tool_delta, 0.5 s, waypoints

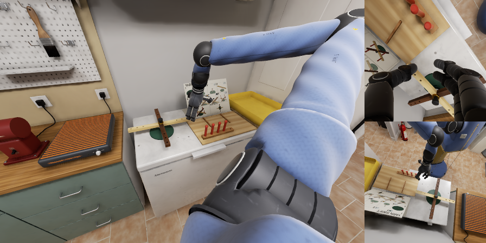R 70 404 641, -5 96 26, -43 21 -88, 36, tips 0 -30 177, 15 29 178, -15 29 178. Base. Head -49 35. Camera 588, 0 58 82, 100 0 0

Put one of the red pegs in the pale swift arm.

R569487503477505426494t500503500i500497499m500498500 B500500500
